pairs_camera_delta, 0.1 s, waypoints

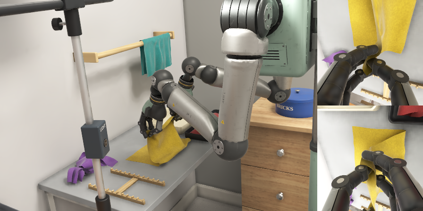R 68 44 1484, -26 86 45, 85 42 -31, 0, tips 0 -2 145, 23 -4 144, 0 13 149, -23 -1 144. L -34 105 1341, -20 83 52, 75 47 -46, 0, tips 0 3 145, 23 4 144, 0 -14 148, -23 1 144. Base. Camera 1393, -9 -95 -31

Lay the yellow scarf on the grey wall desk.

R: position x=-13 y=+10 z=+19 rotation rx=-1.9 ry=+2.6 rz=-2.6 grip=+1 thumb thumb_x=+0 thumb_y=+13 thumb_z=-7 index index_x=+0 index_y=+0 index_z=+0 middle middle_x=+0 middle_y=-14 middle_z=-5 ring ring_x=+0 ring_y=-1 ring_z=-1 | L: position x=-13 y=+13 z=+10 rotation rx=-2.4 ry=+0.2 rz=-3.0 grip=+1 thumb thumb_x=+0 thumb_y=-14 thumb_z=-8 index index_x=+0 index_y=+2 index_z=-1 middle middle_x=+0 middle_y=+14 middle_z=-5 ring ring_x=+0 ring_y=+0 ring_z=+0 | base forward=-1 left=+0 turn_left=+0.0
